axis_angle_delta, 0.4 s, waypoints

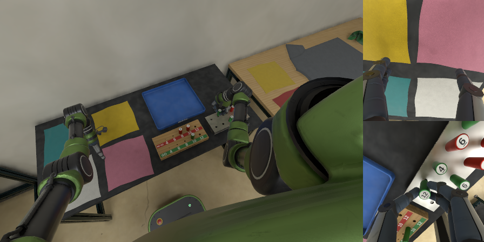R 505 -482 91, 0 0 -100, -78 -62 0, 11, tips 0 -14 144, 12 15 146, -12 13 146. L 600 220 85, 0 0 -100, -100 0 0, 126, tips 0 75 145, 12 -74 147, -12 -74 147. Base. Camera 96 -31 945, 45 -22 -86, -43 -90 0

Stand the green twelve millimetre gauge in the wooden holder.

right position: -4.8 13.0 2.1; rotation: -0.30 -0.95 0.07 0.5; gripper: 0.0; thumb: 0.0 1.4 -0.6; index: 0.0 -1.3 -0.5; middle: 0.0 -1.1 -0.5
left position: 0.0 0.1 0.0
base: 0.0 0.0 0.0
